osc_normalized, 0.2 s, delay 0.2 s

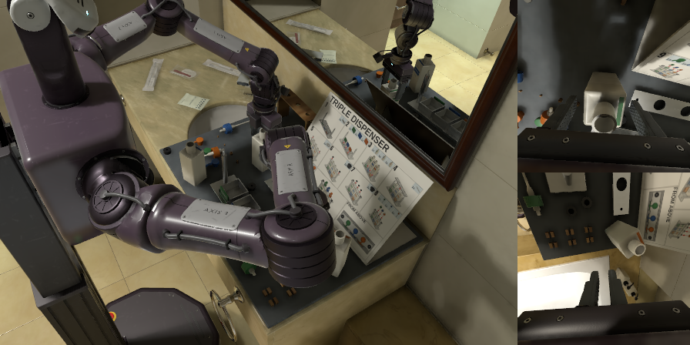R 440 -272 229, 24 -20 -95, 97 2 24, 14. L 565 158 127, 0 0 -100, 17 -99 1, 81. Base. Camera 31 -716 1080, 35 58 -73, 87 -50 1

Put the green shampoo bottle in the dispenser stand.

[0.000, 0.000, 0.000, 0.000, 0.000, 0.000, 0.75, -0.003, 0.002, -0.005, 0.000, 0.000, 0.000, 0.72, 0.000, 0.000, 0.000]
